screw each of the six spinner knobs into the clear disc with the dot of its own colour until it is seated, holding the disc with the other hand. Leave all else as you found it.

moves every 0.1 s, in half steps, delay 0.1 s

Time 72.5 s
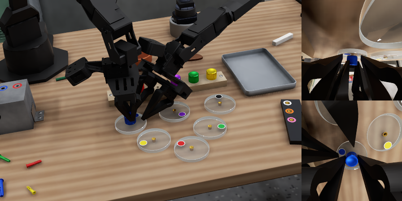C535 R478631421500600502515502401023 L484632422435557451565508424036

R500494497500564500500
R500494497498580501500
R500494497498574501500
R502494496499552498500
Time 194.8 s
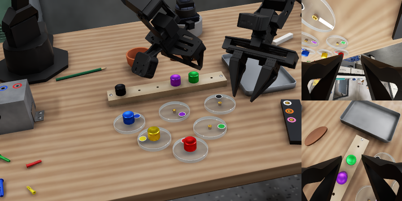C535 R516624453540585533568496427040 L539618412457570443583507445036

R516518500501500502500
R514500499
R514488499499500496500
hold
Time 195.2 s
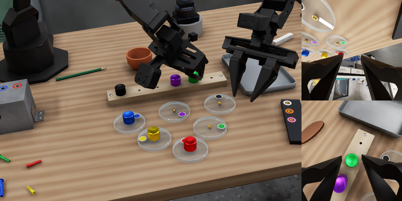C535 R517629454538586535568499427040 L539618412457570443583507445036

hold
R513484497498500494460
hold
hold
hold
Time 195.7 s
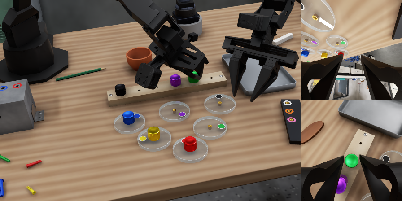C535 R517629454538586535568499427027 L539618412457570443583507445036

hold
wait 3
R506458492495500491500 L489474496492502506500
R503438482494500489500 L476494502492504506500
R502436446497498490500 L466506502489506506500
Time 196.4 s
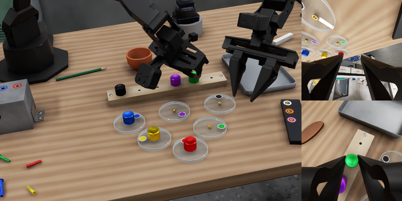C535 R517628454538586535568499427023 L539618412456569443583508445036

R502442405499494493500 L459518507488508507500
R502454367502492496500 L455518508488508510500
R495474349506492501500 L455512508486508511500
R489482348504488502500 L458510506488506510500
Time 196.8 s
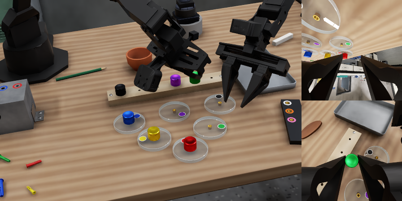C535 R516623442538585537571499429023 L534622413452565441581508442036

R492482354502486499500 L460508505488506510500
R507484373497478497500 L460500502486506511500
R526486393492472494500 L461492496486506511500
R541488427488468492500 L465486495488506510500
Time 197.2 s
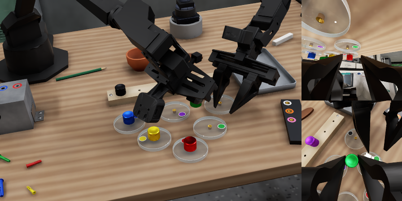C535 R515623420533584543576503435023 L529626413448560439579508440036

R547488456485468491500 L471484496489504509500
R538486480 L475476495
hold
hold
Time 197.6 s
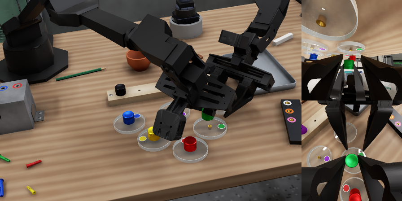C535 R520625413529585543585499447023 L527628413446557439578508438036

hold
R506488498496498495500 L485478494
R504500499497498497500 L485486494495502504500
R504508499 L486498496497502503500
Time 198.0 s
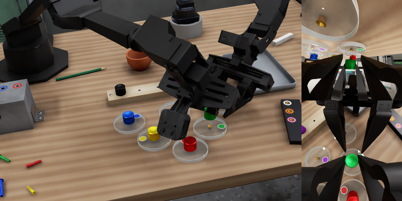C535 R521625413528586543585498448023 L527628413446557438578508438036

R503514500 L487504497498502501500
L489504499498502501500
R504498499 L489500499498502501500
L490500500
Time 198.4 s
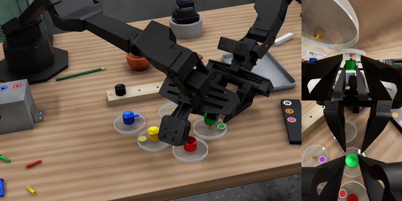C535 R521628413528586543585498448023 L527632413446558439578508438036

hold
hold
hold
R504468492495500494500 L497500503500500500500
R501460489492500494500 L500498503
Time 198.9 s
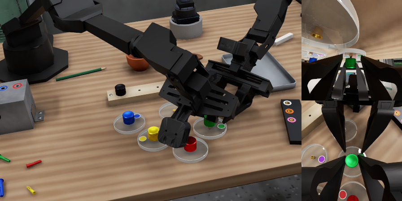C535 R521629413528586544585499448023 L527632413446557439578508438036

R500474490493500495500
R498492491497500497500
R498494491
R498496491499502498500
hold
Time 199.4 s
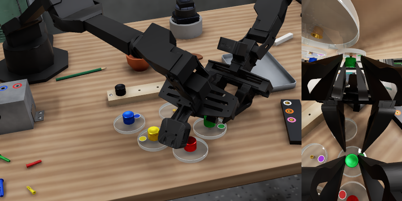C535 R521630413528586544586498448023 L527632413446557439578508438036

hold
R502478490497530497500
R505466491496558495500
R509462492496580495500
R512464495493588495500
R510466497495588494500
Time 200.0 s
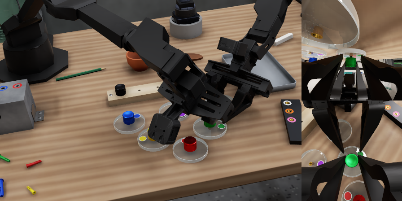C535 R521630413536586537572499430023 L527632413446557439578508438036

R509468495493588495500
R508468494496588495500
R506468495495588497500
R506470495495588497500
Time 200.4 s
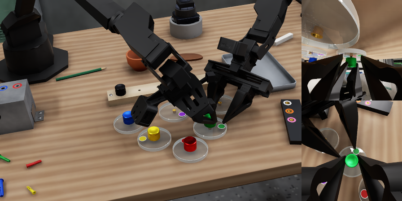C535 R521630412548586515530500404023 L527632413446557439578508438036

R506470495493586495500
R506466495493586495500
R506462492492580494500
R508460494492558494500
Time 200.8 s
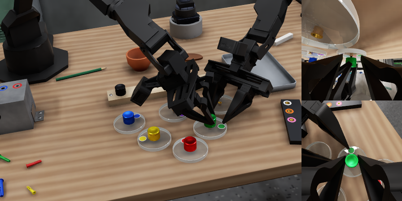C535 R521630412547587488474501404023 L527632413446557439578508438036

hold
hold
hold
R509458495494500492511
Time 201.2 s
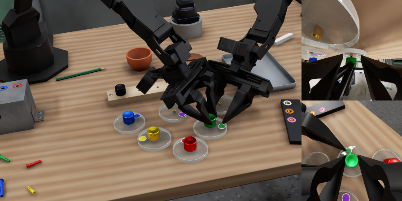C535 R521631411544587478456499410023 L527632413446557439578508438036

hold
hold
hold
hold
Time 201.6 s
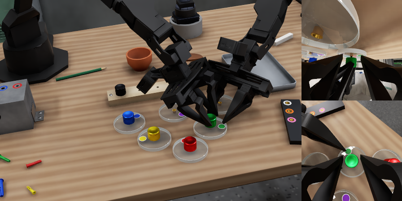C535 R521630411544587478456499410034 L527632413446557439578508438036

hold
R506470495499460508500
R504476492503420523500
R503478487505388535500
R497484484502380540500
R501478492495376541500
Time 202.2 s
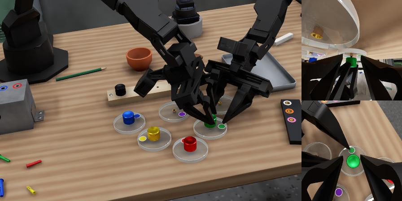C535 R521630411536593497498497400034 L527632413446557439578508438036

R506476501485374541500
R508474504476372540500
R511474507471372534500
R512474505472372520500
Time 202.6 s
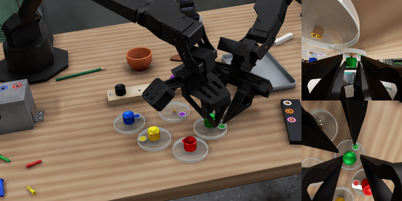C535 R520630411510599507564499423034 L527632413446557439578508438036

R511474501481372508500
R509476495489374499500
R507476489493376495500
R506478492495376494500
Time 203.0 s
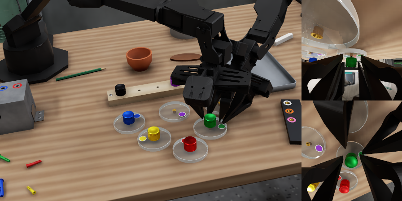C535 R521630412500600502597501477034 L527632413446557439578508438036

R506478492495376494500
R506478492495376494500
R506478492495376494500
R508478494495376494500
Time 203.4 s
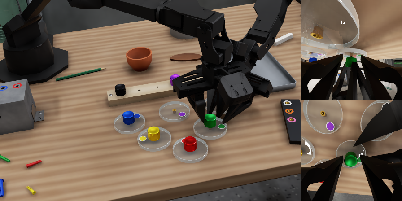C535 R521630412500600502584499555034 L527632413446557439578508438036

R508478494495374494500
R508478494495374494500
R508478494495380494500
R509478495495416494500
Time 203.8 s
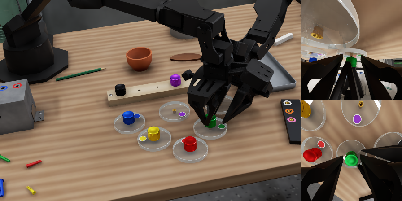C535 R521630412500600502527498596034 L527632413446557439578508438036

R509478495496454495500
hold
hold
R506474495496548495466
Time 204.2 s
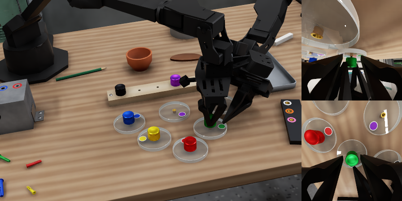C535 R521630412499600502500498600034 L527632413446557439578508438036

R505470493496598495500
R505470493496638495500
R503470495497648497500
R503470495499652496500
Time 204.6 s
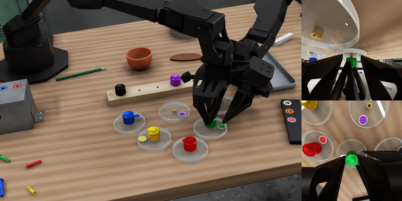C535 R521630412499600502541499591024 L527632413446557439578508438036

R505470496499652496500
R505470496499654496500
R505470496497654497500
R505470496497652497500
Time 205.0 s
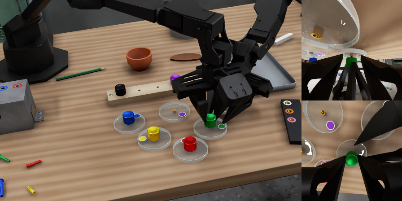C535 R520630412499600502596500527023 L527632413446557439578508438036

R506470498497652497500
R507470496496652495500
R507470496496654495500
R507470496496652495500
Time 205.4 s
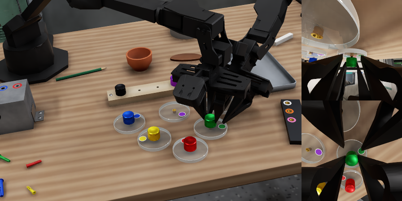C535 R520630412499600502582502443023 L527632413446557439578508438036

R507470496496652495500
R507470496496652495500
R507470496496644495500
R509470495496604495500
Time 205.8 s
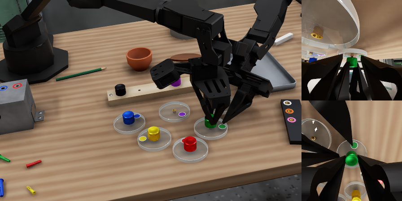C535 R520630412499600502508502400023 L527632413446557439578508438036

hold
hold
R508470494495506494500
hold
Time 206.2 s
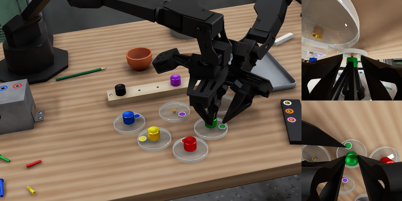C535 R520630412499600502464502407023 L527632413446557439578508438036

hold
R508470494495454494510
R508468494494404492508
R508468494494364492500
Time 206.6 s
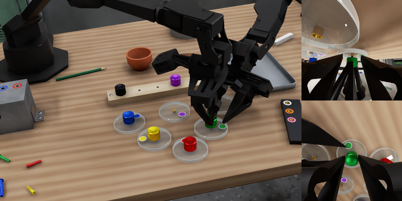C535 R520630412499600502475502403030 L527632413446557439578508438036

R508468494494352492500
R506468495495348494500
R506468495495348494500
R506468495495346494500
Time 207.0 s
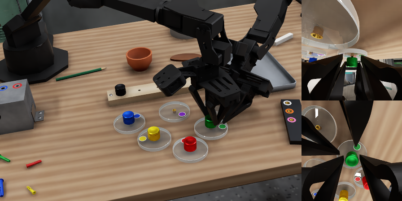C535 R520630412500600502556502417031 L527632413446557439578508438036

R508468494494346492500
R508468494495348491500
R508468494495348491500
R508468494494348492500
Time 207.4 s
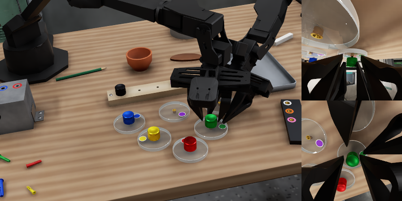C535 R520630412500600502600501490031 L527632413446557439578508438036

R508468494494348492500
R508468494494348492500
R506468495494348492500
R506468495494348492500
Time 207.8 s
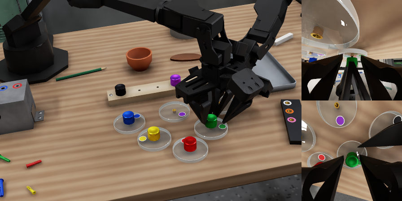C535 R520630412500600502562499578031 L527632413446557439578508438036

R506468495495356494500
R506466495495396494500
hold
hold
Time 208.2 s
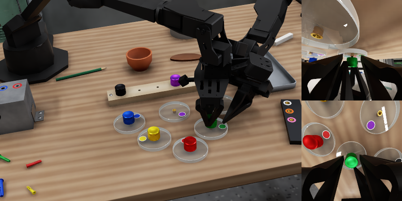C535 R520630412499600502505498600031 L527632413446557439578508438036

R509466492495494494500
hold
hold
R508470494495548494468
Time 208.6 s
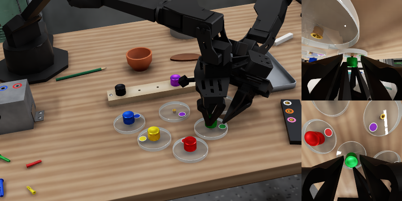C535 R520630412499600502500498600031 L527632413446557439578508438036

R508472494496596495500
R509472495496636495500
R506472495497648497500
R506472495497652497500
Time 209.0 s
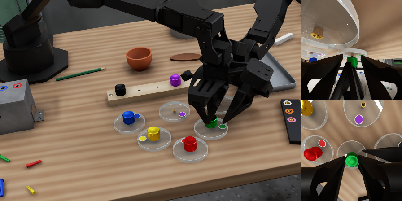C535 R520630412500600502551498586024 L527632413446557439578508438036

R506472495497652497500
R506472495497652497500
R506472495497652497500
R505472493497652497500
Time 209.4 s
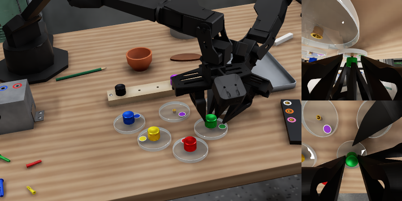C535 R520630412500600502600500506023 L527632413446557439578508438036

R505472493497652497500
R505472493497652497500
R505474493497654497500
R505474493497654497500
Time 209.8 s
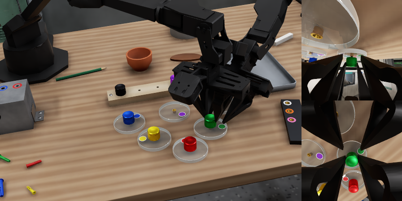C535 R520630412500600502568502427023 L527632413446557439578508438036

R505474493497654497500
R505474493497654497500
R505474493497644497500
R506474495496604495500
